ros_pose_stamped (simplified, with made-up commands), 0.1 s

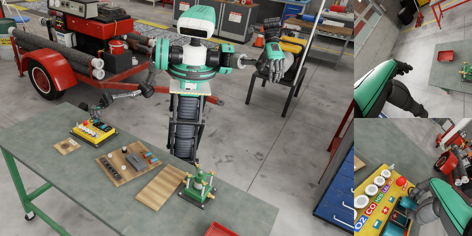R 183 -612 88, 0 0 -100, -54 -84 0, 21, tips 15 30 124, 23 65 125, 6 66 125, -10 43 56, -22 42 51. L 537 288 643, 0 0 -100, -99 -12 0, 96, tips 15 12 123, 21 -106 124, 4 -106 125, -13 -107 122, -28 -104 102. Base. Camera 1637 -149 1103, -83 4 -55, 0 100 7
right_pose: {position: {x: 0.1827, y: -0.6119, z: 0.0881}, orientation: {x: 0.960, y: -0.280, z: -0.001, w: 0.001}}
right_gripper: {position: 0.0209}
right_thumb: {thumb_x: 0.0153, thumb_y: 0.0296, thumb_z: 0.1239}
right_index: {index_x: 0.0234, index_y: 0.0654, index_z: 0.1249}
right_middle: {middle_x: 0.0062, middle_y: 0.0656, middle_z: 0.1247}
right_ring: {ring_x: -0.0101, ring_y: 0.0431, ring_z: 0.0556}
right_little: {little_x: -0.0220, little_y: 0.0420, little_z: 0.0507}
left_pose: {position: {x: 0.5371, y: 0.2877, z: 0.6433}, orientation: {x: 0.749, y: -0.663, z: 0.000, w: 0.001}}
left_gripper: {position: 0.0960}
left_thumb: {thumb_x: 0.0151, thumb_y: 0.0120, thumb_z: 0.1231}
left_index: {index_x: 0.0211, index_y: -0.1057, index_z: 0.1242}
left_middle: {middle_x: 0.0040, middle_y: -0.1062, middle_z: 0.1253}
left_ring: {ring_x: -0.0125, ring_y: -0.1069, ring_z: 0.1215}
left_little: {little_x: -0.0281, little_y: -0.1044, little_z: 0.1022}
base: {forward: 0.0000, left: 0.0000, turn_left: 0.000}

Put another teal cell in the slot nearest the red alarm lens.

right_pose: {position: {x: 0.1830, y: -0.6119, z: 0.0863}, orientation: {x: 0.960, y: -0.280, z: 0.001, w: 0.001}}
right_gripper: {position: 0.0064}
right_thumb: {thumb_x: 0.0164, thumb_y: 0.0414, thumb_z: 0.1204}
right_index: {index_x: 0.0225, index_y: 0.0589, index_z: 0.1231}
right_middle: {middle_x: 0.0060, middle_y: 0.0610, middle_z: 0.1229}
right_ring: {ring_x: -0.0104, ring_y: 0.0425, ring_z: 0.0557}
right_little: {little_x: -0.0215, little_y: 0.0415, little_z: 0.0512}
left_pose: {position: {x: 0.5373, y: 0.2876, z: 0.6432}, orientation: {x: 0.749, y: -0.663, z: 0.000, w: 0.001}}
